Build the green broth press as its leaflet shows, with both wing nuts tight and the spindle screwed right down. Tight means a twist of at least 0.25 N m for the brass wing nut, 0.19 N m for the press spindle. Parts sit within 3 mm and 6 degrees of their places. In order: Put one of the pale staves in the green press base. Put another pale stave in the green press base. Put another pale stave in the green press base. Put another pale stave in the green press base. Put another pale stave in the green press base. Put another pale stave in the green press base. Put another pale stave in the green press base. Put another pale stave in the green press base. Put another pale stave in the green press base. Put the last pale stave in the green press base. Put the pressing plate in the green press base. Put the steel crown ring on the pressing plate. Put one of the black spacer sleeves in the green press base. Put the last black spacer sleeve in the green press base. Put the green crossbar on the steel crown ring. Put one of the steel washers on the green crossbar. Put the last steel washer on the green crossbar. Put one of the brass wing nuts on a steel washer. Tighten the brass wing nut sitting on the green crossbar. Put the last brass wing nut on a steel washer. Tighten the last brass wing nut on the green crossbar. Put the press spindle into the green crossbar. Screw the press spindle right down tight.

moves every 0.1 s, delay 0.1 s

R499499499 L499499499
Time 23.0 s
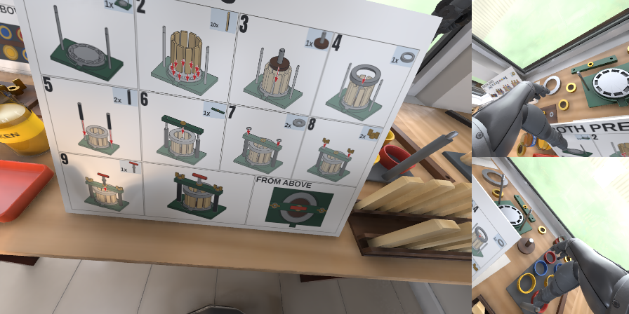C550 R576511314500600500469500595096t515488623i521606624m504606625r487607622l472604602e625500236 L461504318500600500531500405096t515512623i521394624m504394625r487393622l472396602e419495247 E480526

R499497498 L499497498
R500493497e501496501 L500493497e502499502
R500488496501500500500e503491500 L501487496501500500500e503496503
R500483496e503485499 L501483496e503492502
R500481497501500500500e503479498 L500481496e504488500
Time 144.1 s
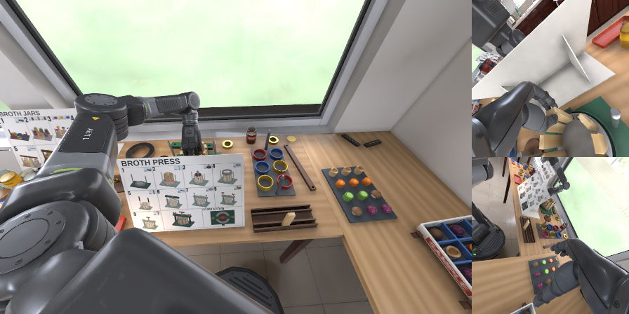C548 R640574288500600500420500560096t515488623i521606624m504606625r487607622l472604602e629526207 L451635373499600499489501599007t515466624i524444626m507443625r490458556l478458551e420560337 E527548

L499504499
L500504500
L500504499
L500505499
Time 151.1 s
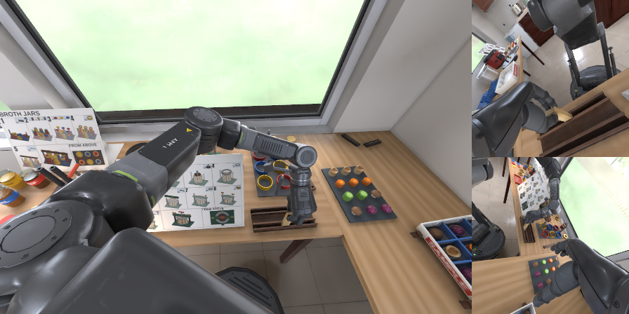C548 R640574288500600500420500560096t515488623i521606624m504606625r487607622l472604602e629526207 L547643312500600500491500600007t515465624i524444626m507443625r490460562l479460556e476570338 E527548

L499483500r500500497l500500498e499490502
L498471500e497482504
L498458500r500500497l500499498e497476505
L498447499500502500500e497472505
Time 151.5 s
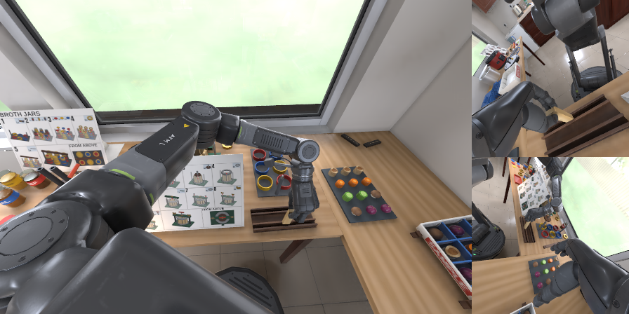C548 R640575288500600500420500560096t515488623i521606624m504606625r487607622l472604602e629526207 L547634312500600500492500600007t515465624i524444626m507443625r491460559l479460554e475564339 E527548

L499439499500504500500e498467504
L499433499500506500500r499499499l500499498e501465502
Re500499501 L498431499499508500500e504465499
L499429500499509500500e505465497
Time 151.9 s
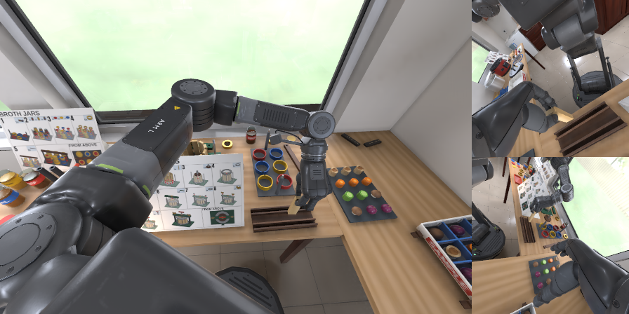C548 R640574288500600500420500560096t515488623i521606624m504606625r487607622l472604602e629526207 L547608312501600500499500600007t515465624i524444626m507443625r490459557l478458551e474550340 E527548

L499431500500509500500r500499499e508466495
L499432500500509501500e509468493
L498434499500509501500e511467491
L498442499500508500500r500498499e510472491
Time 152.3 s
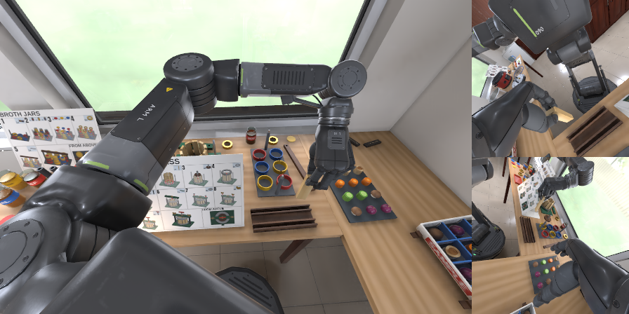C548 R640575288500600500420500560096t515488623i521606624m504606625r487607622l472604602e629526207 L547581312500600500511500599007t515465624i524444626m507443625r490458556l478458551e477537338 E527548

L498456499500506500500e509479492
L499469500
L498483500500502501500
hold
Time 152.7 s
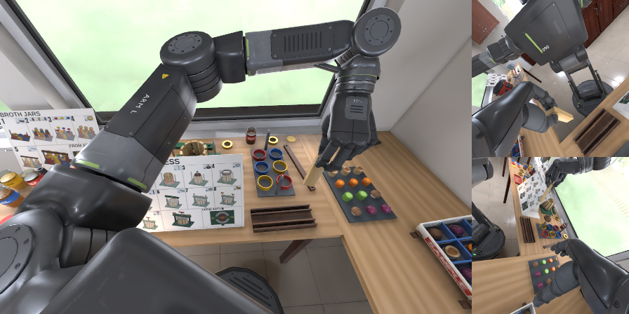C548 R640575288500600500420500560096t515488623i521606624m504606625r487607622l472604602e629526207 L547568312500600500517500599007t515465624i524444626m507443625r490457556l478458551e479531336 E527548

hold
L499499499
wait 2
B502506505
B505516514
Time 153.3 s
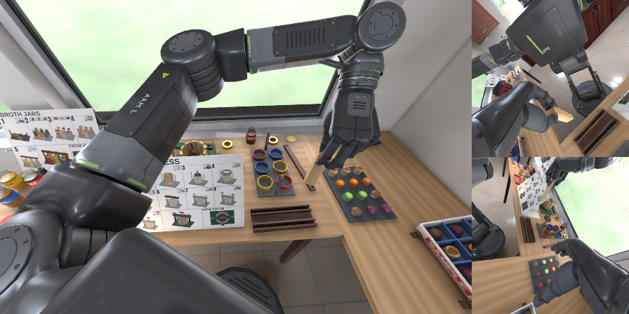C548 R640575288500600500420500560096t515488623i521606624m504606625r487607622l472604602e628526209 L547568312500600500518500598007t515465624i524444626m507443625r490457556l478458551e479531336 E527548

L496500502500500499500 B508528524
B511538533
B514547540
B516555547
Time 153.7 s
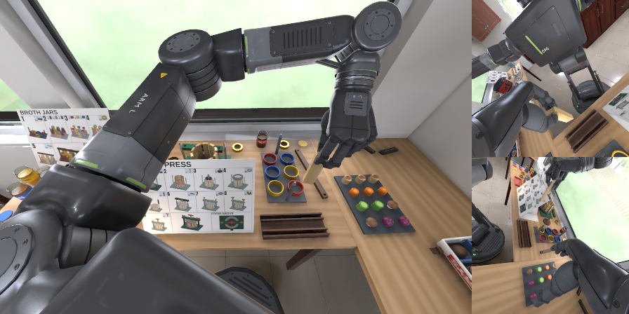C548 R638575289500600500420500560096t515488623i521606624m504606625r487607622l472604602e626526213 L546568313500600500518500598007t515465624i524444626m507443625r490457556l478458551e473531339 E527548

B517560552
B518563554
B518563554
B517561552
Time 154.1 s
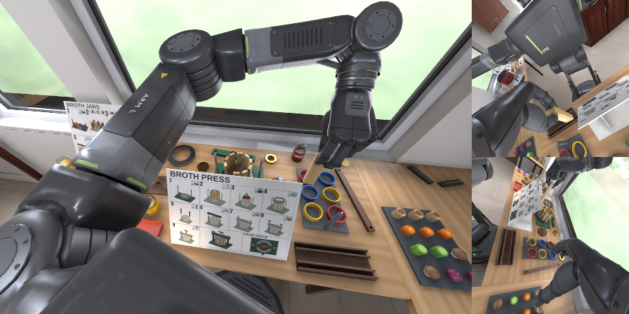C548 R639575288500600500420500560096t515488623i521606624m504606625r487607622l472604602e626526212 L546568312500600500518500598007t515465624i524444626m507443625r490457556l478458551e474531337 E527548

B516558550
B514553546
B512544538
B511536531
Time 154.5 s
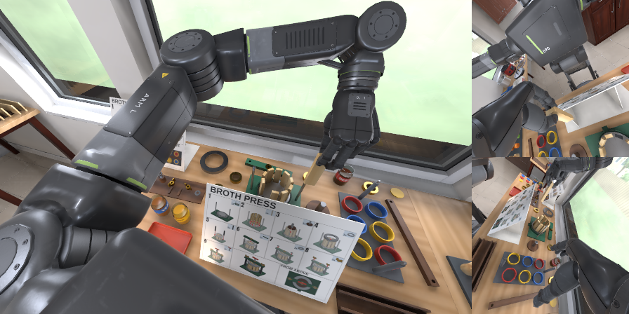C548 R640575287500600500420500560096t515488623i521606624m504606625r487607622l472604602e628526209 L547568312500600500518500598007t515465624i524444626m507443625r490457556l478458551e477530336 E527548

B508525522
B504513512
hold
hold
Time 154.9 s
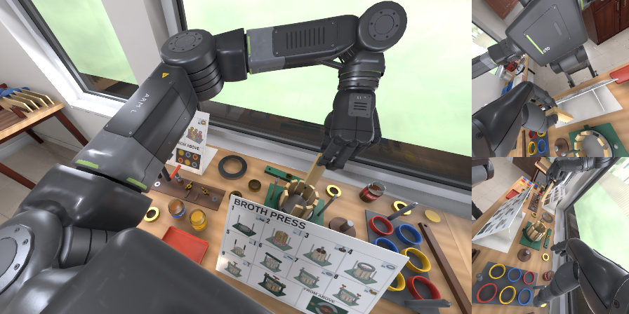C548 R640574287500600500420501560096t515488623i521606624m504606625r487607622l472604602e630526205 L547568311501600500518500598007t515465624i524444626m507443625r490457556l478458551e481530334 E527548

hold
L498499501
hold
Lt503485495
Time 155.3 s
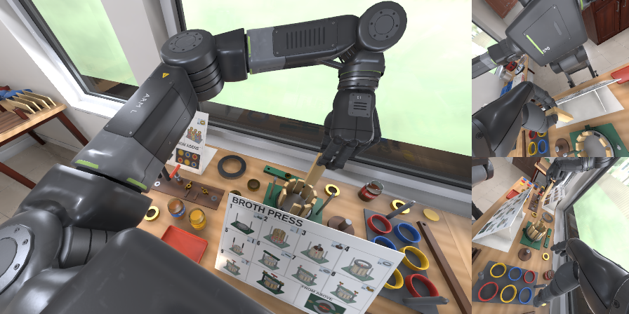C548 R640575288500600500420500560096t515488623i521606624m504606625r487607622l472604602e628526208 L547568312500600500518500598007t515465624i524444626m507443625r490457556l478458551e479531336 E527548

hold
hold
hold
R499499499 L499506502500505500500
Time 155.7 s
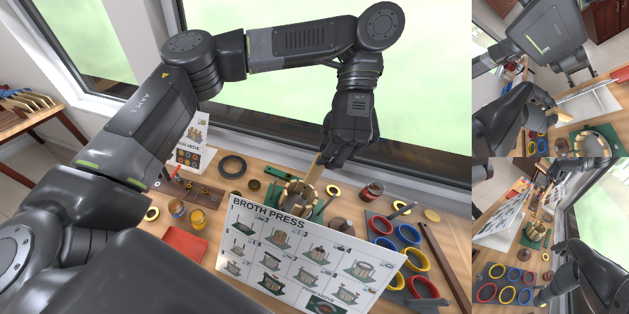C548 R640575288500600500420500560096t515488623i521606624m504606625r487607622l472604602e629526207 L547568312500600500518500598007t516465624i524444626m507443625r490457556l478458551e480531336 E527548

L498517506500512500500
L498534512500524500500
L499547516500533500500e528523493
L500557517500538501500e529519489
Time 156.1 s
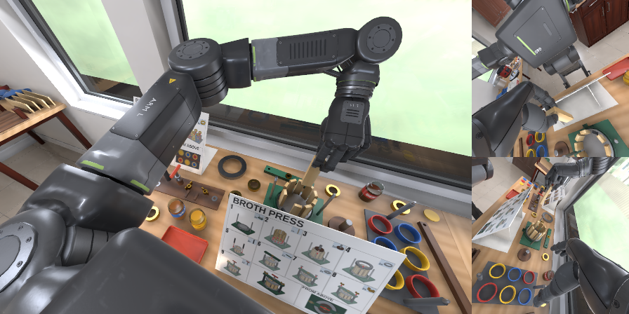C548 R640575288500600500420500560096t515488623i521606624m504606625r487607622l472604602e629526208 L547577316500600500539500592007t516465624i524443626m507443625r490457556l478458551e486538335 E527548

L500558516501537501500e527517488
L499557513501532500500e521522491
Re500498501 L498555511501525500500e516530494
L498551507500515500500e511531495
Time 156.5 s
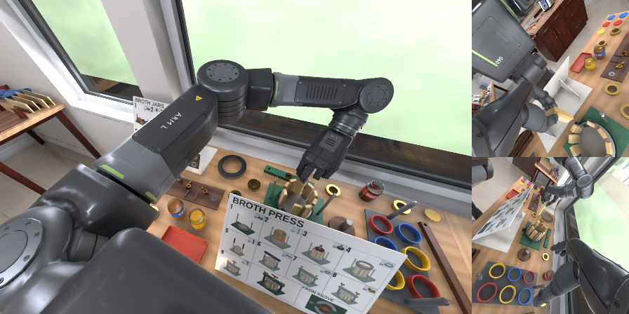C548 R640575288500600500420500560096t515488623i521606624m504606625r487607622l472604602e628526208 L547600322499600500576501565007t516465624i524443626m507443625r490457556l478458551e494546332 E527548

L498550504500508500500
L498547501
L499545499e504533495
L499540499e503534494
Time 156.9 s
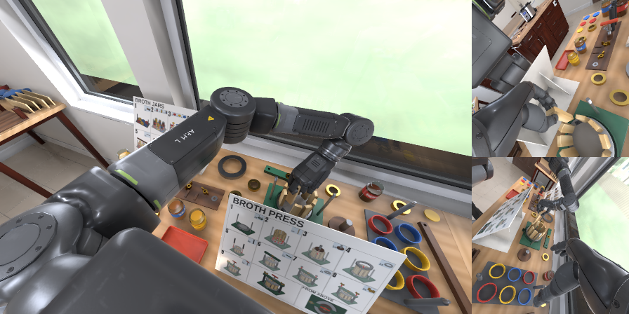C548 R640575288500600500420500560096t515488623i521606624m504606625r487607622l472604602e628526207 L547620323499600500582501557007t516465624i524443626m507443625r490457556l478458551e496559330 E527548

L499534499
L498523500
L498514500
L499506500
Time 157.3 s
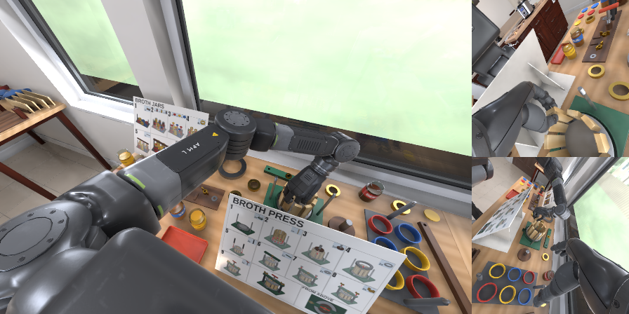C548 R640575288500600500420500560096t515488623i521606624m504606625r487607622l472604602e628526207 L547632323499600500582501557007t516465624i524443626m507443625r490457556l478458551e497567328 E527548

hold
hold
hold
L498499499
L498500499
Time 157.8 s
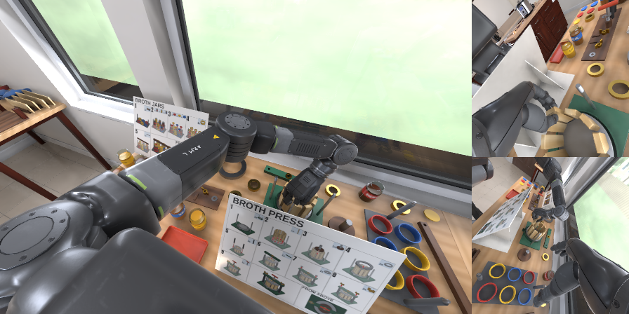C548 R640575288500600500420500560096t515488623i521606624m504606625r487607622l472604602e628526208 L547634323499600500582501557007t516465624i524443626m507443625r490457556l478458551e497567328 E527548

L498501499
L498503499
L498504499
L498505499
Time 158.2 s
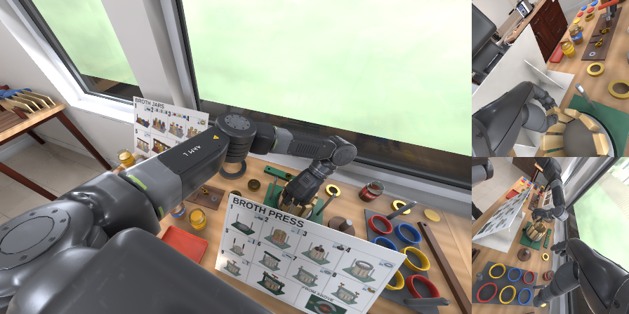C548 R640575288500600500420500560096t515488623i521606624m504606625r487607622l472604602e628526208 L547635323499600500582501557007t516465624i524443626m507443625r490457556l478458551e497568328 E527548

L499504500
L499504500
L499504500
L498505500
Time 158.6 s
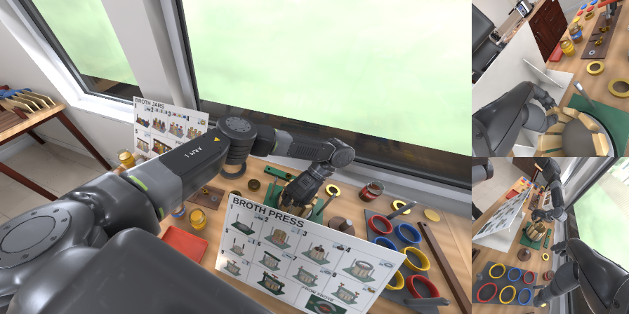C548 R640575288500600500420500560096t515488623i521606624m504606625r487607622l472604602e628526208 L547637323499600500582501557007t516465624i524443626m507443625r490457556l478458551e497569327 E527548

L498505500
L498505499
L499504499
L499503499
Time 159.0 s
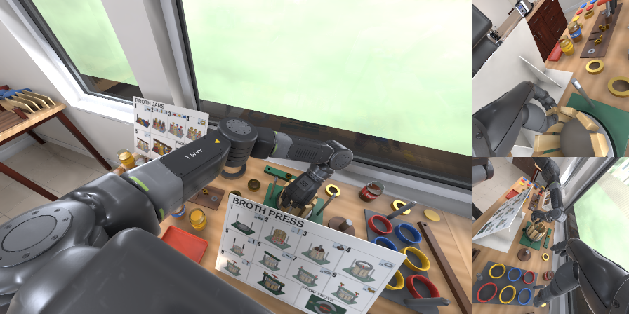C548 R640575288500600500420500560096t515488623i521606624m504606625r487607622l472604602e628526208 L547639323499600500582501557007t516465624i524443626m507443625r490457556l478458551e497571327 E527548

L499502500
L498501500e500507498
Le499507498
L498500500
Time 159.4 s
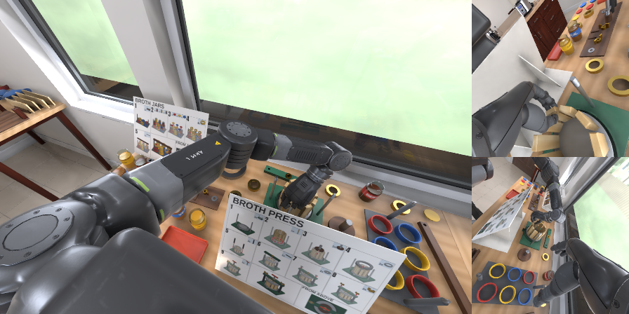C548 R640575288500600500420500560096t515488623i521606624m504606625r487607622l472604602e628526208 L547640323499600500582501557007t516465624i524443626m507443625r490457556l478458551e497573327 E527548

hold
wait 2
R499498499
R500498498500501499500
R502497496
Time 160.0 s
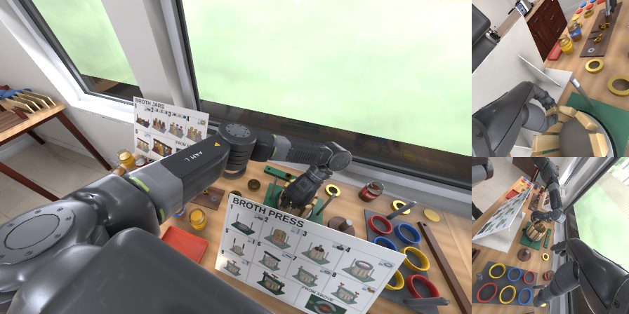C548 R640575288500600500420500560096t515488623i521606624m504606625r487607622l472604602e628526207 L547640323499600500582501557007t516465624i524443626m507443625r490457556l478458551e497573326 E527548

R505496494501502498500
R509496492501503498500
R511496489501504497500e499498491
R513496487501505497500e497495488
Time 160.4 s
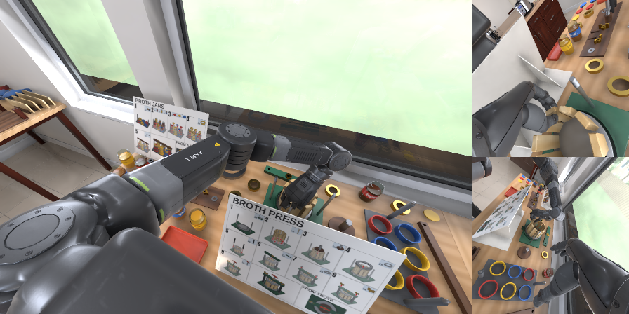C548 R643574286502600501422501563096t515488623i521606624m504606625r487607622l472604602e628526204 L547640323499600500582501557007t516465624i524443626m507443625r490457556l478458551e497573326 E527548

R514494486502505496500e497496486
R515495484502506496500e498500484
R517495481502506496500e498501483
R518496479502507496500e497501481
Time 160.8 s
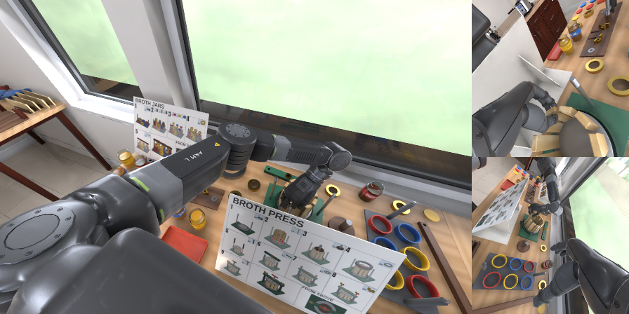C548 R649573280507600503427503568096t515488623i521606624m504606625r487607622l472604602e627525198 L547640323499600500582501557007t516465624i524443626m507443625r490457556l478458551e497573327 E527548

R519497478503507496500e497502480
R519499478503508497500e497505480
R519501477503508497500e497506480
R518503476503508497500e496508479
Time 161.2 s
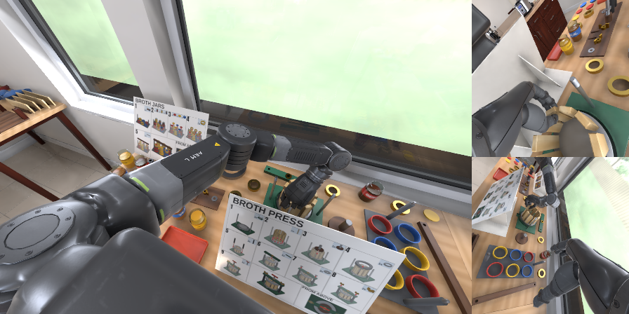C548 R658572272512599506435503576096t515488623i521606624m504606625r487607622l472604602e626527190 L547641324499600500582501557007t516465624i524443626m507443625r490457556l478458551e497573327 E527548

R517505476503507497500e496510479
R516508478503507498500e497513481
R514510480504507498500e498515482
R512513483504507499500e498517483
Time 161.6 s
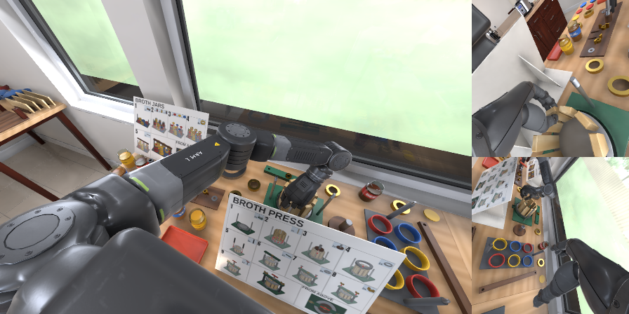C548 R665575263516598509443501582096t515488623i521606624m504606625r487607622l472604602e625531182 L547640324499600500582501557007t516465624i524443626m507443625r490457556l478458551e497573327 E527548

R510515486504506499500e498518485
R508517490504505499500
R506519495504503499500
R503520500504502500500e501523495
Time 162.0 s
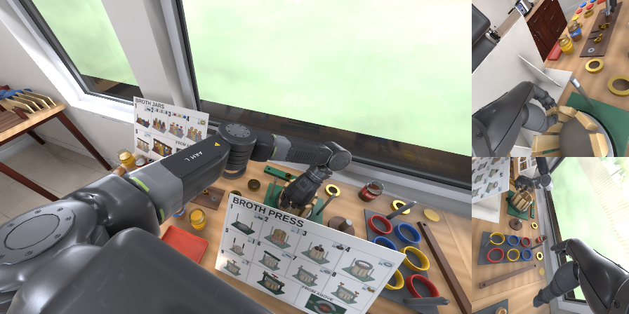C548 R670582259518597514449497586096t515488623i521606624m504606625r487607622l472604602e624539177 L547640324499600500582501557007t516465624i524443626m507443625r490457556l478458551e497573327 E527548

R501520505504501500500e502523498
R498520510504500500500e503525500
R497518515504499499500e504523504
R494517521504498499500
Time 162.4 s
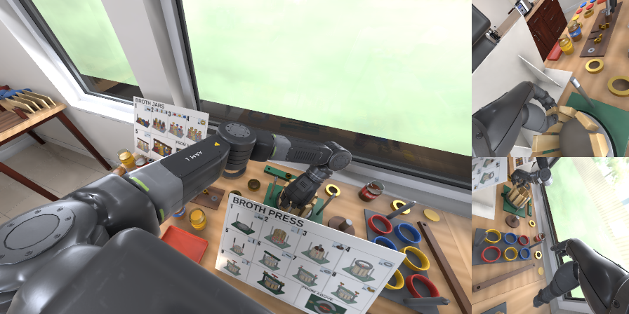C548 R671590261518596519450492586096t515488623i521606624m504606625r487607622l472604602e625548177 L547641324499600500582501557007t516465624i524443626m507443625r490457556l478458551e497573327 E527548

R493514525504497498500e505520511 Le502502499
R491511529504496497500e506517513
R489508534504495496500e507513516
R486506537504494496500e508512520
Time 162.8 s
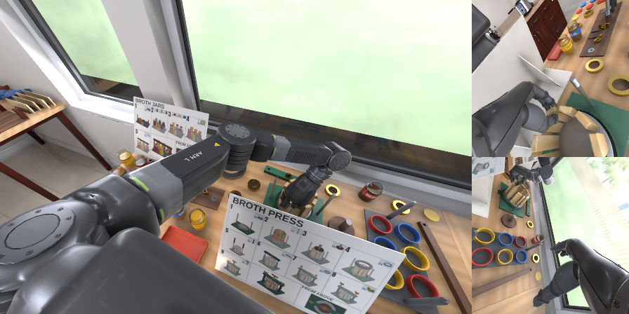C548 R668596272519595525446489584096t515488623i521606624m504606625r487607622l472604602e627555182 L547641324499600500582501557007t516465624i524443626m507443625r490457556l478458551e497573327 E527548

R486502536503494496500e507508520
R483499535502493497500e507505522
R478497535501491498500e506503523
R473495533500490499500e506498523
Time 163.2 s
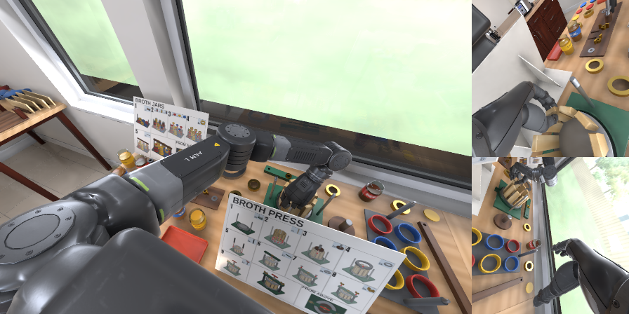C548 R663597286521593530438489578096t515488623i521606624m504606625r487607622l472604602e630557191 L547640324499600500582501557007t516465624i524443626m507443625r490457556l478458551e497573327 E527548

R467495531498489501500e506495525
R464493528497488502500e505494525
R460493524495487504500e505493528
R460491519493486504500e503490525
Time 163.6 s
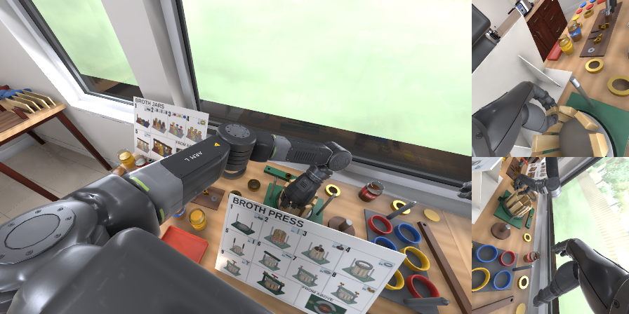C548 R650595298515594530427490568096t515488623i521606624m504606625r487607622l472604602e632555201 L547640324499600500582501557007t516465624i524443626m507443625r490457556l478458551e497573327 E527548

R460491513492486504500e503487525
R462490509491487504500e502487523
R465489505491488504500e501485522 Le502500499
R469488502491489503500e499484519
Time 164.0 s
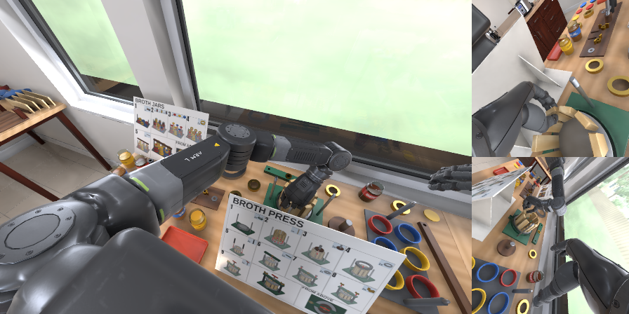C548 R635593303505598521416492554096t515488623i521606624m504606625r487607622l472604602e633550210 L547640323499600500582501557007t516465624i524443626m507443625r490457556l478458551e497573326 E527548

R473488500491490502500e499484519
R477489498491491501500e498484515
R481489498492493501500e498486514
R484490497493494500500e498488511
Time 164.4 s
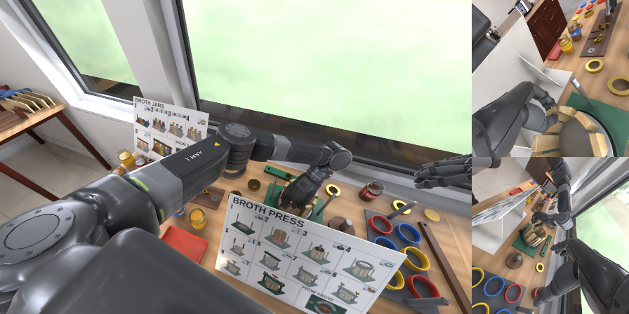C548 R625589302500600509410496543096t515488623i521606624m504606625r487607622l472604602e632543216 L547640323499600500582501557007t516465624i524443626m507443625r490457556l478458551e497573326 E527548

R487491497494495500500e498490509
R490492497495496500500e498491507
R492494497496497500500e498492504
R495495498
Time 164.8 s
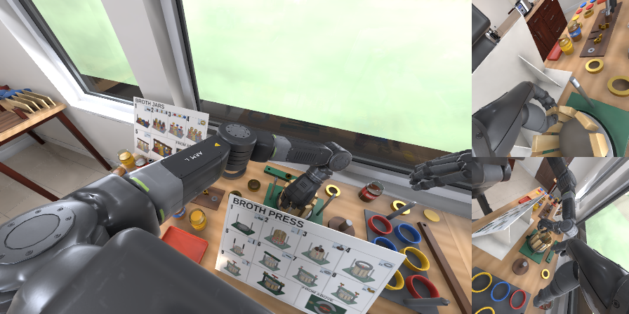C548 R621586301500600502407499537096t515488623i521606624m504606625r487607622l472604602e631540219 L547641323499600500582501557007t516465624i524443626m507443625r490457556l478458551e497573326 E527548

R497497499499499500500
R498499499
hold
hold
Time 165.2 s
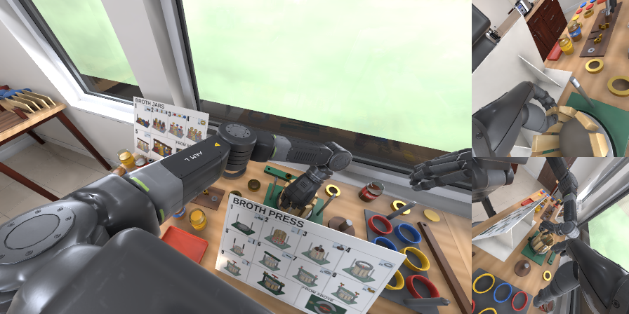C548 R620585300500600500407500536096t515488623i521606624m504606625r487607622l472604602e631539220 L547641323499600500582501557007t516465624i524443626m507443625r490457556l478458551e497573326 E527548

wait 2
Ri501500500r500494501l500499500
Ri502500500m501500500r500467498l502482507
Rm502500500r502439474l505451500
Ri502500500r502446453l507438474
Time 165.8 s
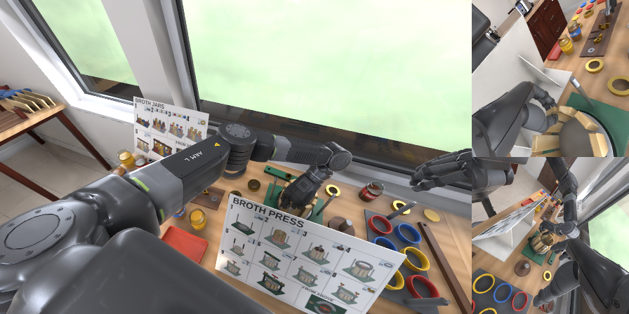C548 R620585300500600500407500536096t515488623i523605624m505606625r486568617l473581609e631539220 L547640323499600500582501557007t516465624i524443626m507443625r490457556l478458551e497573326 E527548

Rr504472453l505458454
Rr502494475l503487462
Rr500499493l501500483
Rr500500494l501500494
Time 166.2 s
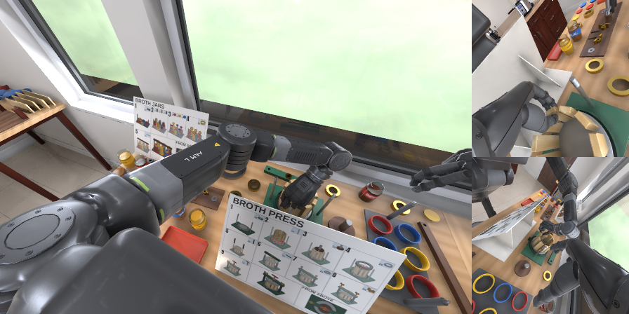C548 R620585300500600500407500536096t515488623i524605624m506606625r490540571l479539563e631539220 L547641323499600500582501557007t516465624i524443626m507443625r490457556l478458551e497573326 E527548

R498500500t500505501i500492501m500495500l500500496 Lt501492498i499505498m499503499
R497504500t500510501i500486501m500489500 Lt500499500i500501500m500501500
R495510501t500511501i500486500m500488500 Lt500501500i500499500m500499500
R492518502500499499500t500513500i500489500m500488500 Lt500501500i500498500m500498500
